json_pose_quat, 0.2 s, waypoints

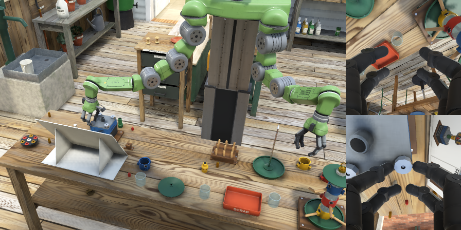R 375 -698 141, -3 -21 -98, 99 -12 0, 26, tips 18 -21 146, 18 21 146, -18 11 142, -18 -11 142. L 488 420 311, 17 -12 -98, 58 81 0, 44, tips 18 30 146, 18 -30 147, -18 -29 146, -18 30 147. Base. Camera 1712 159 1270, -78 -22 -58, -28 96 1
{"right": {"position": [0.375, -0.698, 0.141], "rotation": [0.069, 0.745, 0.658, -0.079], "gripper": 0.026, "thumb": [0.018, -0.021, 0.146], "index": [0.018, 0.021, 0.146], "middle": [-0.018, 0.011, 0.142], "ring": [-0.018, -0.011, 0.142]}, "left": {"position": [0.488, 0.420, 0.311], "rotation": [0.098, 0.305, 0.947, -0.031], "gripper": 0.044, "thumb": [0.018, 0.030, 0.146], "index": [0.018, -0.030, 0.147], "middle": [-0.018, -0.029, 0.146], "ring": [-0.018, 0.030, 0.147]}, "base": [0.000, 0.000, 0.000]}

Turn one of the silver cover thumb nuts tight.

{"right": {"position": [0.375, -0.698, 0.140], "rotation": [0.068, 0.745, 0.659, -0.078], "gripper": 0.034, "thumb": [0.018, -0.025, 0.146], "index": [0.018, 0.025, 0.147], "middle": [-0.018, 0.022, 0.146], "ring": [-0.018, -0.022, 0.146]}, "left": {"index": [0.018, -0.030, 0.146], "ring": [-0.018, 0.030, 0.146]}}
